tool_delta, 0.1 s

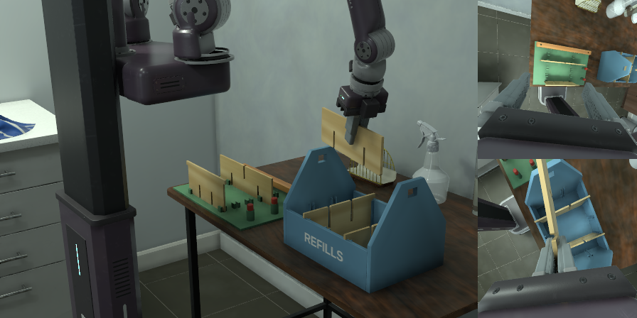R 244 396 1383, -11 94 32, 95 0 31, 10. L -128 253 1965, 38 92 -10, 44 -28 -85, 94. Base. Camera 701, -1 30 95, 100 3 0

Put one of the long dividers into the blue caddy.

R492500513500500500490 L500500500500500500500 B500500500
